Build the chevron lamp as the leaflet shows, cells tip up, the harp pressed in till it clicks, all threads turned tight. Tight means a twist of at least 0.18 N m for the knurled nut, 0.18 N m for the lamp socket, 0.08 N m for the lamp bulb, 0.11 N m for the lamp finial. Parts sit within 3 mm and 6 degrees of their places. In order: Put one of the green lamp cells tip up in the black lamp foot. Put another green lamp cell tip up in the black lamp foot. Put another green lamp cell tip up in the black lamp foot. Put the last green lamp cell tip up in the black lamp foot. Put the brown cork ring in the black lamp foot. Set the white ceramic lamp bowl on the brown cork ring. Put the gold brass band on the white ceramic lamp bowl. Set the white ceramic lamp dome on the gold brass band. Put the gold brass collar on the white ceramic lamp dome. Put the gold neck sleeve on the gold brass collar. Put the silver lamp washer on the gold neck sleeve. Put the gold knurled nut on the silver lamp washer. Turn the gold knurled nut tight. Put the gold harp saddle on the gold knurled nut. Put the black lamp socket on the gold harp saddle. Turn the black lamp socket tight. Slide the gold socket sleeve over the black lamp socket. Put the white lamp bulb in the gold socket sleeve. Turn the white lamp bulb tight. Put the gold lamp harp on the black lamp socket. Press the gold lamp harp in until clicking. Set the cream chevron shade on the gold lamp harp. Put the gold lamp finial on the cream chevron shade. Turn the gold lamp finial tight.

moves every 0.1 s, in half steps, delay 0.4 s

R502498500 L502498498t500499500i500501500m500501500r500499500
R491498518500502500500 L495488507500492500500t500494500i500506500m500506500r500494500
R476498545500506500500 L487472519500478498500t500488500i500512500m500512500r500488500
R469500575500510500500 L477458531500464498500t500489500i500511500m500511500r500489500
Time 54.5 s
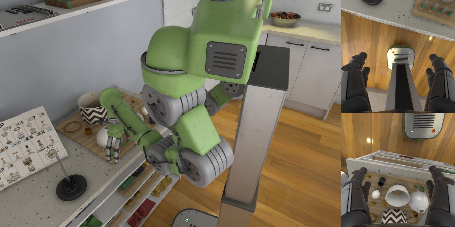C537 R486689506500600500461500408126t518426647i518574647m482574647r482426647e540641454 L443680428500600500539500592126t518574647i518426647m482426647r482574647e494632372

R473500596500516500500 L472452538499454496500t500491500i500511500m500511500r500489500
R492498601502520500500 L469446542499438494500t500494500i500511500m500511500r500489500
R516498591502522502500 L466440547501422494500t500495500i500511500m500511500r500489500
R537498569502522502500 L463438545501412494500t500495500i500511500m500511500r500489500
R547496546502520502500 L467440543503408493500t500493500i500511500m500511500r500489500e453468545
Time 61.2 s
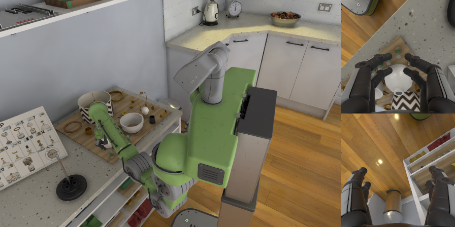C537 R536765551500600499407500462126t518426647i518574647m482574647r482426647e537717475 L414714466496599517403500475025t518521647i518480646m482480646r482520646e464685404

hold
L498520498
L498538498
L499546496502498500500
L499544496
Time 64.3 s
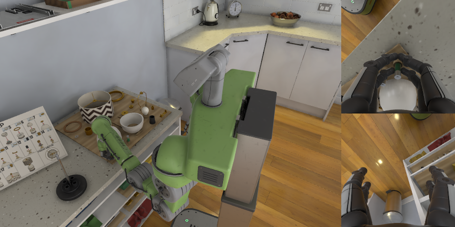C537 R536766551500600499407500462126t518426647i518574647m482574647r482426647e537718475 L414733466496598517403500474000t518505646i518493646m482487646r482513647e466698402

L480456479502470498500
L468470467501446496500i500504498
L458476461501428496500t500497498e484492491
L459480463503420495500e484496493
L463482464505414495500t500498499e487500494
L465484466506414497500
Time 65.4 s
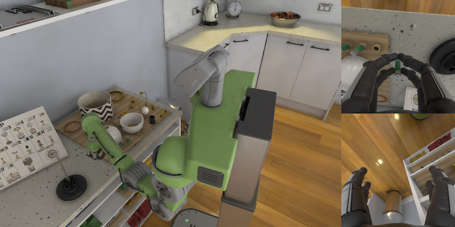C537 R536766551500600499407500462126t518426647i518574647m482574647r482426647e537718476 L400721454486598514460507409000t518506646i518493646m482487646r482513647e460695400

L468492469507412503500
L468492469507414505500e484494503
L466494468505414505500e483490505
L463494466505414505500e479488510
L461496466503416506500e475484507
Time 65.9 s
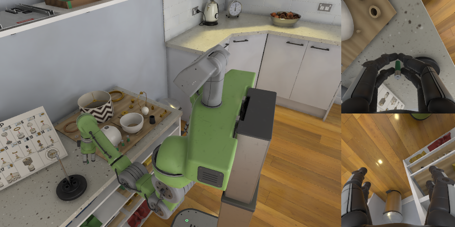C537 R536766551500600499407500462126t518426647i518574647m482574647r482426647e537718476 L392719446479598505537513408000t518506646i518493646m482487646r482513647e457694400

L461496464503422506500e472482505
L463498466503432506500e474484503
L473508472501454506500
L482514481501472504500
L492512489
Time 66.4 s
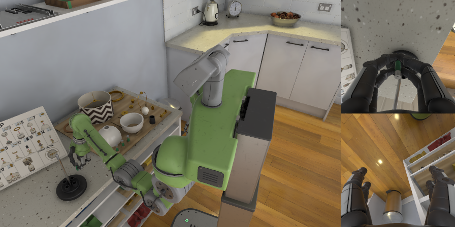C537 R536766551500600499407500462126t518426647i518574647m482574647r482426647e537718476 L382718438476597491590518461000t518506646i518493646m482487646r482513647e451691402

L499504494500496502500
L502500498
hold
L502498498
L501506494504500497500
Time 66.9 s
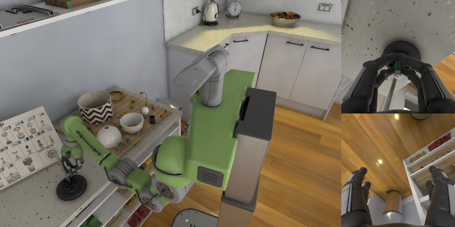C537 R536766551500600499407500462126t518426647i518574647m482574647r482426647e537718476 L376720433478596485597521490000t518506646i518493646m482487646r482513647e448691402

L501512492506502497500
L501514492506502497500
L503510495
L506504497i500503498
L506502499500500498500
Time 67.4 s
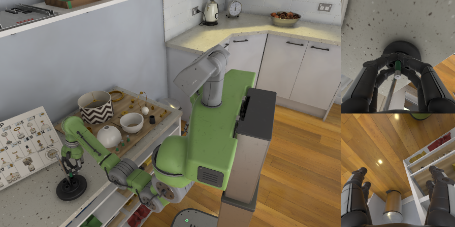C537 R536766551500600499407500462126t518426647i518574647m482574647r482426647e537718476 L376721432478597486597521491000t518506646i518493646m482487646r482513647e448692401

L502500498498500488500t500498499i500503499
L494500499498500478500
L489500498497500472500i500504499
Re500502500 L489500498497500474500e457434510
L494500499499500484500
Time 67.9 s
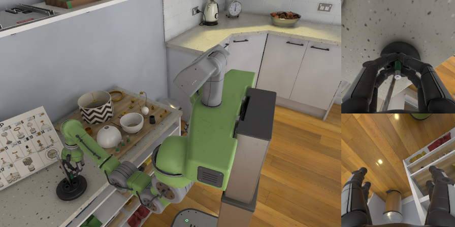C537 R536766551500600499407500462126t518426647i518574647m482574647r482426647e537718476 L377723432480597487598519490000t518505646i518492646m482487646r482513647e447692400

L498500498
hold
hold
hold
L502510498
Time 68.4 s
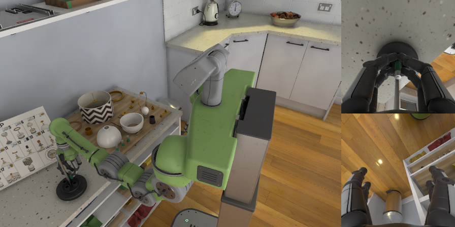C537 R536766551500600499407500462126t518426647i518574647m482574647r482426647e537718476 L375724432500599485600499490000t518506646i518493646m482487646r482513647e439680402

L502520498
L502516498t500502500i500499499m500502499r500498499
Lt500510500i500492500m500497499r500503499
Lt500514500i500487501m500494500r500507500
Lt500512500m500494500r500507500
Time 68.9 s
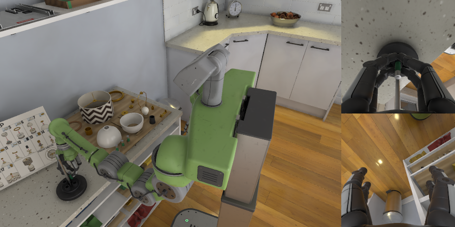C537 R536766551500600499407500462126t518426647i518574647m482574647r482426647e537718476 L375726432499599485600499490000t518506646i518493646m482487646r482513647e439682402

hold
Lr500502500
Lt500500501
hold
Lt500499500
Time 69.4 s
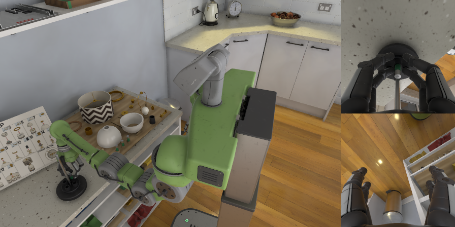C537 R536766551500600499407500462126t518426647i518574647m482574647r482426647e537718476 L375727432499599485600499490023t518520646i518481647m482481646r482519646e439683402

hold
L502496498
L503474504
L506452513500502500500t500501500m500499500r500501500
L519450525500516500500
L537466534500536500500
L550478542500558500500
L557486547500576500500
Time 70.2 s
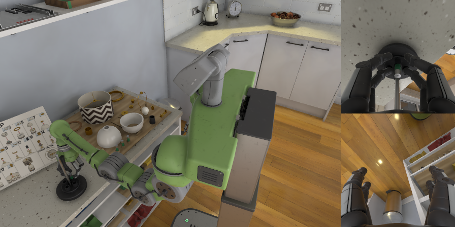C537 R536766551500600499407500462126t518426647i518574647m482574647r482426647e537718476 L375724433499599485599499490024t518520646i518480647m482480646r482520646e439679403

L557492547500586500500
L554496543498590500500
L549498538498590500500
L547500536500590500500
L547500534500590500500
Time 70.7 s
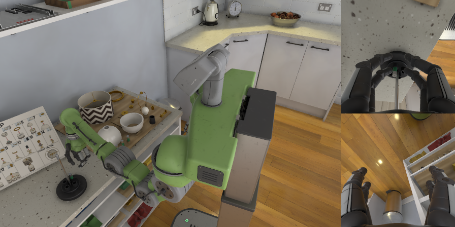C537 R536766551500600499407500462126t518426647i518574647m482574647r482426647e537718476 L386716444492599487584500446025t518521646i518480647m482479646r482521647e450678406

L547502534500588500500
L545504537500588500500
L545506537500590500500
L547506536500590500500
L549508538500588500500
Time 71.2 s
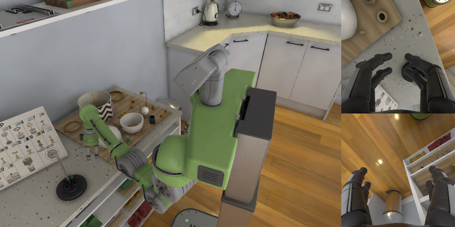C537 R536766551500600499407500462126t518426647i518574647m482574647r482426647e537718476 L398716455484599497517500401025t518521646i518480647m482479646r482521647e460682405

L548510538502582500500
L545512537502572500500
L538510530502556500500
L533508525500542500500
L531508523500534500500
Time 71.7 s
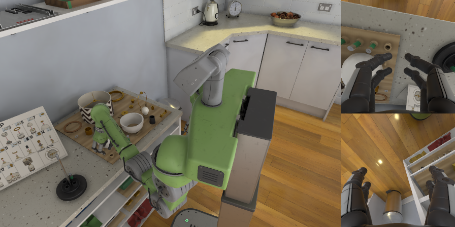C537 R536766551500600499407500462126t518426647i518574647m482574647r482426647e537718476 L410718466486599510440499420025t518521646i518480647m482479646r482521647e466684405

L528508521502530500500
L517506513502518500500
L507502503
Le503466495
Le503466495
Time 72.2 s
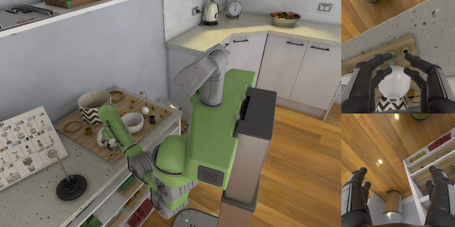C537 R536766551500600499407500462126t518426647i518574647m482574647r482426647e537718476 L420721474492598515412500453025t518521646i518480647m482479646r482521647e469685406

Le503466495
Le503466495
hold
hold
L502510498
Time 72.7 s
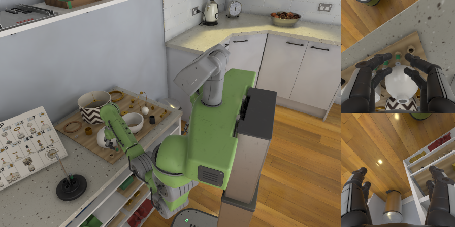C537 R536766551500600499407500462126t518426647i518574647m482574647r482426647e537718476 L421722475492598516409500458025t518521646i518480647m482479646r482521647e469685406

L502522498
L502532498
L502536500
L502536498
L502530498500500500500
L502518498
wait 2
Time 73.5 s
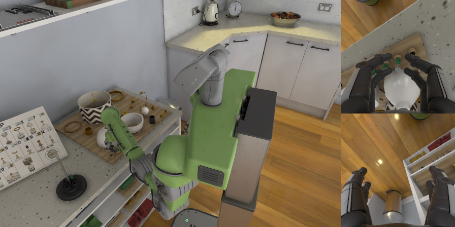C537 R536766551500600499407500462126t518426647i518574647m482574647r482426647e537718476 L421730475493598516409500458025t518521646i518480647m482479646r482521647e470690406

Lt500498500i500504499m500502500r500497500
Lt500495500i500506499m500504500r500495500
Li500506500
Lt500495500i500505500m500504500r500495500
Lt500495500i500504500m500504500r500495500
Lt500495500i500505500m500504500r500495500
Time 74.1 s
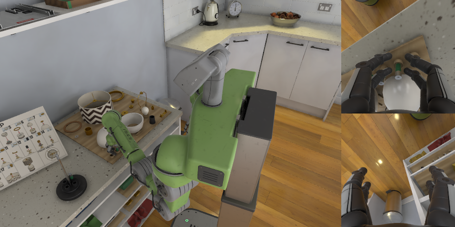C537 R536766551500600499407500462126t518426647i518574647m482574647r482426647e537718476 L421733475493598516409500458022t518520646i518481647m482480646r482520647e470691405

Lt500495500i500505500m500504500r500495500
Lt500495500i500505500m500501500r500499500
Lt500495500i500505500m500499500
Lt500495500i500505500
Lt500499499i500503498m500505498r500494498
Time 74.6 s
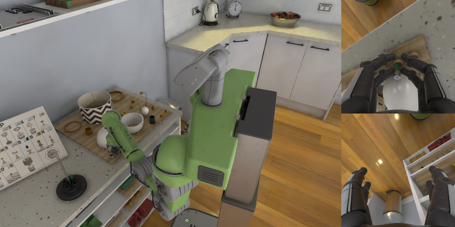C537 R536766551500600499407500462126t518426647i518574647m482574647r482426647e537718476 L421733475493598516409500458006t518511646i518489647m482485646r482513647e470691405

Lt500499498i500504497m500507498r500493497
Lt500497498i500505497m500508498r500492497
Lr500492498
hold
L500494498
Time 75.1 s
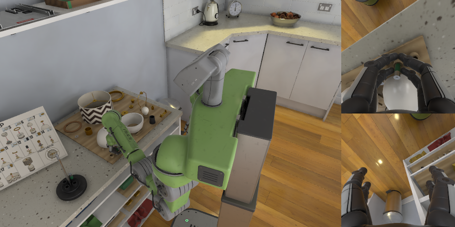C537 R536766551500600499407500462126t518426647i518574647m482574647r482426647e537718476 L421733475493598516409500458000t518507647i518493646m482485646r482512647e470691405

L495476495500502500500
L486456490500508500500
L461450476500522502500
L438456462499536504500
L434466459499542504500
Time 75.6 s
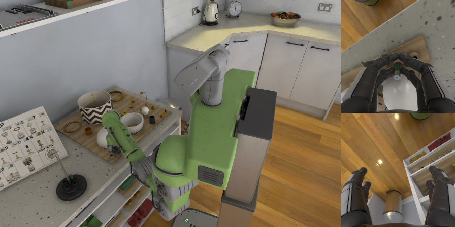C537 R536766551500600499407500462126t518426647i518574647m482574647r482426647e537718476 L421732475493599516409500458000t518506646i518494646m482486647r482512647e470690405

L441474464499542504500
L441474464499548506500
L432472459501560506500
L418470452501576508500
Re500498500 L409470447504588509500e433468490
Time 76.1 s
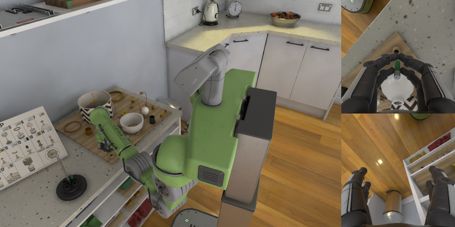C537 R536766551500600499407500462126t518426647i518574647m482574647r482426647e537718476 L408722468495598517401498483000t518506646i518494646m482486647r482512647e462682404

L407472446506592509500t500498499e427472489
L407474444506594509500e423468489
Re500500502 L407476446508592509500e417464489
Re500498502 L411480445510588508500e416460487
Re500496500 L425486446509574506500i500504499e428460484
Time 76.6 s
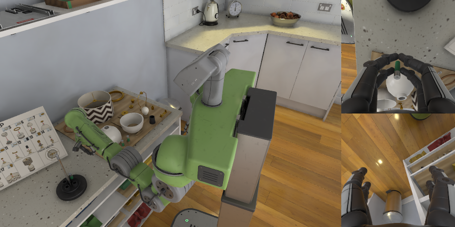C537 R536766551500600499407500462126t518426647i518574647m482574647r482426647e537718475 L388715457501598520412492546000t518506646i518494646m482486647r482512647e446672401

L444490447507560505500e444462484
L461498442505548505500e462476478
Re500498500 L476508435505540503500e476496470
L492526420504534501500
L503538412504530501500
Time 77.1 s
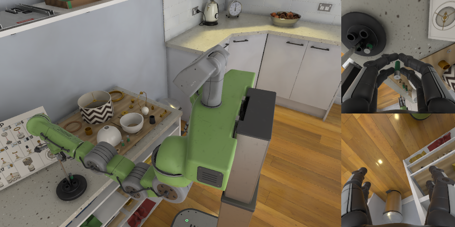C537 R536766551500600499407500462126t518426647i518574647m482574647r482426647e537717475 L366710443512597521467483593000t518507646i518494646m482486647r482512647e427661397

L508544430502520502500
L507538458500512500500
L505522483
hold
hold
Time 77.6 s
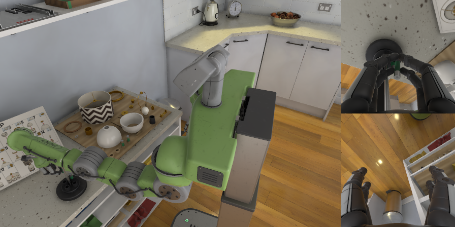C537 R536766551500600499407500462126t518426647i518574647m482574647r482426647e537717475 L362716424517596521500479598000t518507646i518494646m482486647r482512647e425665388

hold
hold
hold
L504506501498500502500
L507512505495500505500
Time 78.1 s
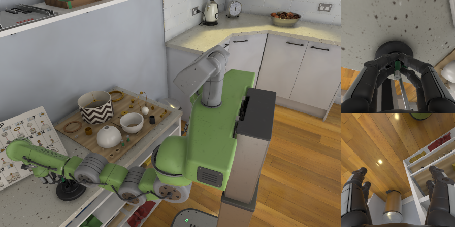C537 R536766551500600499407500462126t518426647i518574647m482574647r482426647e537717475 L362720421518596520503480598000t518507646i518494646m482486647r482512647e425667387

L507514505
L504510501
L501504496
L501502492498500500500
L502500498488500502500
Re500498500 L503498506478500502500e495484527
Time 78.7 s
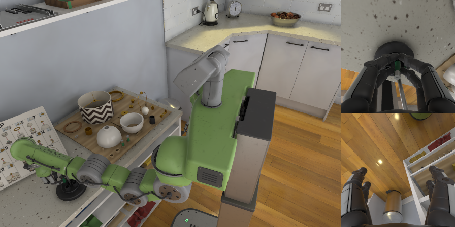C537 R536766551500600499407500462126t518426647i518574647m482574647r482426647e537717475 L363723422516597517503482598000t518507646i518494646m482486647r482512647e426669388

L504500509472500501500
L504502509474500501500
L503502508484500501500t500498499
hold
L502500498498500500500
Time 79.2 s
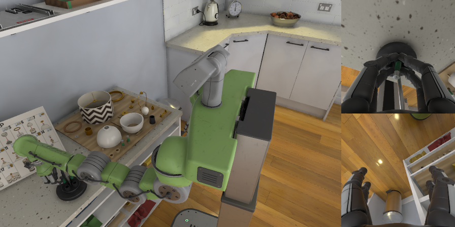C537 R536766551500600499407500462126t518426647i518574647m482574647r482426647e537717475 L363723422516599504503495600000t518507646i518494646m482486647r482512647e426666392

hold
hold
hold
hold
L504510497
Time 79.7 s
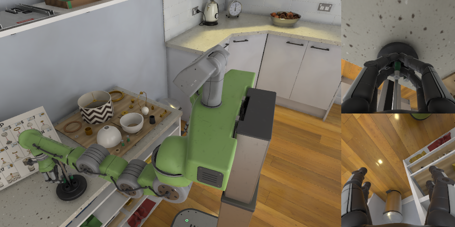C537 R536766551500600499407500462126t518426647i518574647m482574647r482426647e537717475 L363724423516599497503503600000t518507646i518494646m482486647r482512647e425664396

L504520497i500503498r500493497
L504516497t500502499i500499499m500504498r500497498
Lt500509500i500491500m500499499r500503499
Lt500513501i500486501m500495500r500508500
L502498498i500487501m500494500r500508500
hold
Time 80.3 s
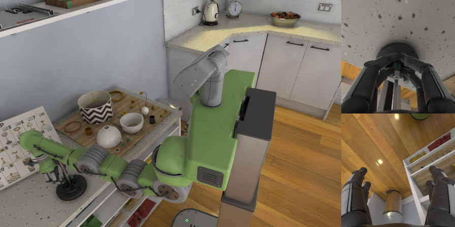C537 R536766551500600499407500462126t518426647i518574647m482574647r482426647e537717475 L363727423516599497503503600000t518507646i518494646m482485647r482512647e425666396

Li500497500m500498500r500502500
hold
hold
hold
L496474499
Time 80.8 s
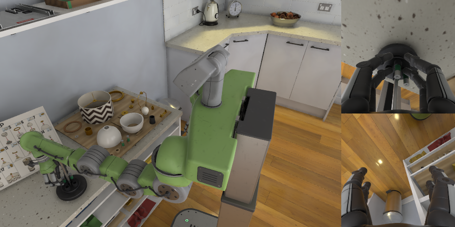C537 R536766551500600499407500462126t518426647i518574647m482574647r482426647e537717475 L363727423515599497503503600024t518520647i518480647m482480647r482520647e425666396

L488452502
L485444517505496505500
L488456535510492510500
L494470546513488514500
L503482550515484516500m500499500r500501500
L523492559522474518500
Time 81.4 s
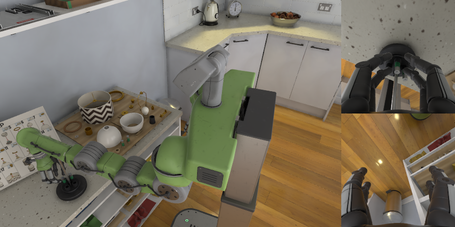C537 R536766551500600499407500462126t518426647i518574647m482574647r482426647e537717475 L360720425514599498502502600025t518520647i518480647m482480647r482520647e423659397

L543498568528462519500
L572500570533444514500
L592496571536428506500
L601498565535420494500
L600500561532418484500
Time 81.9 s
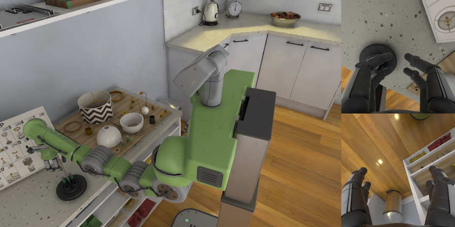C537 R536766551500600499407500462126t518426647i518574647m482574647r482426647e537717475 L363715440498599515483484597025t518520647i518480647m482479647r482521647e431675398

L598504560529418481500
L596506558527420479500
L595510556524422475500
L591510555522424476500
L580510547514436477500
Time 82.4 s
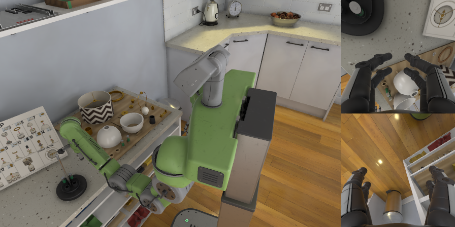C537 R536766551500600499407500462126t518426647i518574647m482574647r482426647e537717475 L387715458482592536425463556025t518520647i518480647m482479647r482521647e451700399

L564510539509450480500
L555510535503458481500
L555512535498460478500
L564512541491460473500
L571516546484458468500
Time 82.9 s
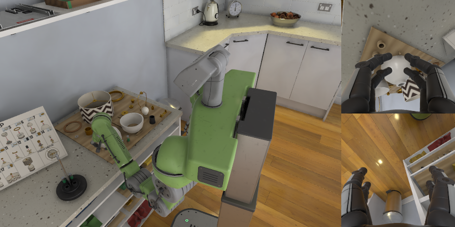C537 R536766551500600499407500462126t518426647i518574647m482574647r482426647e537717475 L408717472476590537403476495025t518520647i518480647m482479647r482521647e464709404

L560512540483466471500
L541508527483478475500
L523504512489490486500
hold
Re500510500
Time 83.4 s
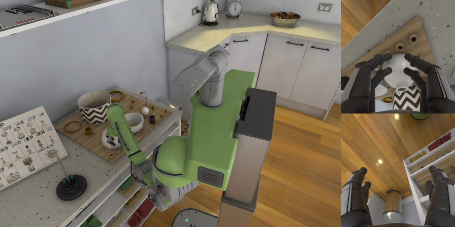C537 R536766551500600499407500462126t518426647i518574647m482574647r482426647e537717475 L425721483487597521408496462025t518520647i518480647m482479647r482521647e468702415

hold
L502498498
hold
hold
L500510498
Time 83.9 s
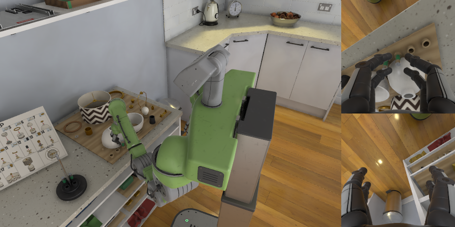C537 R536766551500600499408500462126t518426647i518574647m482574647r482426647e537718475 L428722484492598516409500458025t518520647i518480647m482479647r482521647e468699417

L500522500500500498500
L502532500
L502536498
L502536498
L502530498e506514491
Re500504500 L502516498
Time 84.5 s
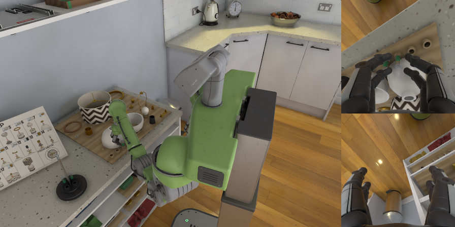C537 R536766551500600499407500462126t518426647i518574647m482574647r482426647e537718475 L428725485493599515409500458025t518520647i518480647m482479647r482521647e467701417

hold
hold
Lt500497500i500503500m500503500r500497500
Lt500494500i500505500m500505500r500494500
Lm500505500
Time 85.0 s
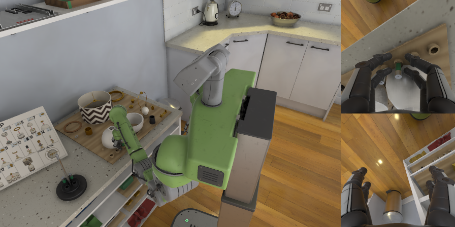C537 R536766551500600499407500462126t518426647i518574647m482574647r482426647e537718475 L428733485493599516409500458025t518520647i518480647m482479647r482521647e468705416

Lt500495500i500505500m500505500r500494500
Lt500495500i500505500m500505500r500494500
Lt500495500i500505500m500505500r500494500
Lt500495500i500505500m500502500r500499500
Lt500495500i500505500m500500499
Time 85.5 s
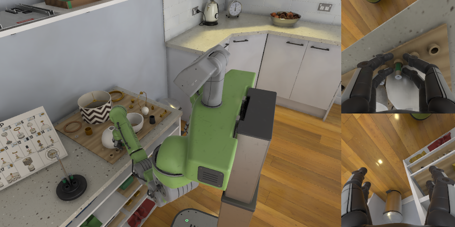C537 R536766551500600499407500462126t518426647i518574647m482574647r482426647e537718475 L428733485493599516409500458015t518515647i518484647m482483647r482516647e468705416

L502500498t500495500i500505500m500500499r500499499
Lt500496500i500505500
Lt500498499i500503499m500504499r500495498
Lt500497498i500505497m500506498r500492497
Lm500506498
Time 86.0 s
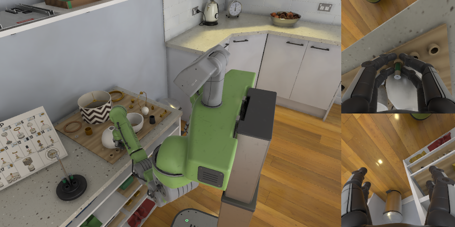C537 R536766551500600499407500462126t518426647i518574647m482574647r482426647e537718475 L428733485493599516409500458000t518507647i518491647m482485647r482514648e468705416

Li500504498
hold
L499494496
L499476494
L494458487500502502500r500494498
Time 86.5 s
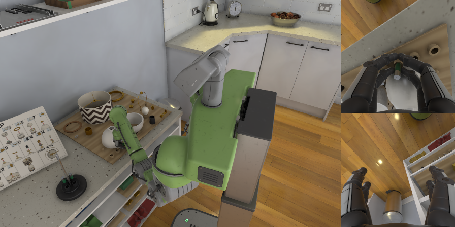C537 R536766551500600499407500462126t518426647i518574647m482574647r482426647e537718475 L428733485493599516409500458000t518505646i518493646m482486646r482512647e468705416

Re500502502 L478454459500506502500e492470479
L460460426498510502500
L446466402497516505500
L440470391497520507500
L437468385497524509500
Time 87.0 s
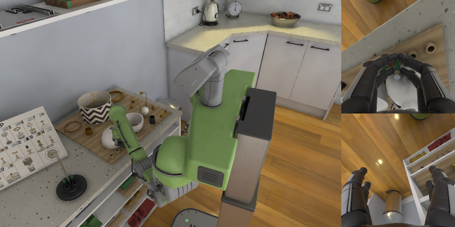C537 R536766551500600499407500462126t518426647i518574647m482574647r482426647e537718476 L427727483492598516409500459000t518505646i518493646m482486646r482512647e467701414

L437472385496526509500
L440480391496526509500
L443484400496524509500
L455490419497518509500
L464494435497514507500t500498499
